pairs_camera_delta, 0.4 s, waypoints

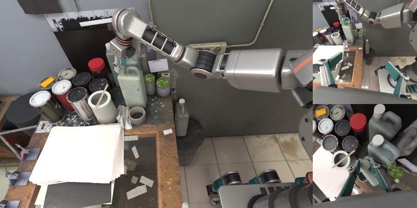R -169 -178 838, -26 39 89, 60 -65 46, 33. L 131 208 342, -2 -30 96, 99 15 7, 144. Camera 828, -6 -61 -79

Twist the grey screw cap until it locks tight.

R: position x=+0 y=+0 z=+0 rotation rx=+0.3 ry=-0.4 rz=+0.3 grip=+28 | L: position x=-1 y=-1 z=+1 rotation rx=-0.1 ry=+0.1 rz=+0.0
